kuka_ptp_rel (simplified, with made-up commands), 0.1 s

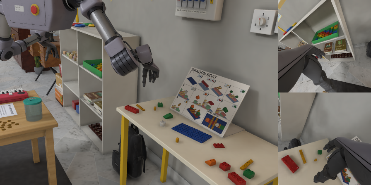R joints -27 43 122 18 -55 33, 372 -412 200, 0 0 -100, 100 -9 0, 86, tips 15 -4 124, 25 96 126, 5 98 125, -11 40 66, -27 37 60. L joints 1 25 109 21 -71 8, 487 386 219, 0 0 -100, -100 0 0, 96, tips 15 12 123, 26 -105 124, 5 -106 125, -16 -106 122, -40 -102 103. Torso joints 547. Base. Camera -947 -885 647, 87 35 -34, 39 -92 5

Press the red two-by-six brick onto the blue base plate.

R: PTP_REL {A1 1.72, A2 -7.67, A3 -1.57, A4 -4.90, A5 -1.27, A6 -2.87}
R: GRIP(67.9)
R: SET_thumb({thumb_x 0.0, thumb_y 3.6, thumb_z -0.2})
R: SET_index({index_x -0.3, index_y -3.6, index_z 0.1})
R: SET_middle({middle_x 0.0, middle_y -3.4, middle_z 0.0})
SET_base({forward 0.0, left 0.4, turn_left 0.01})
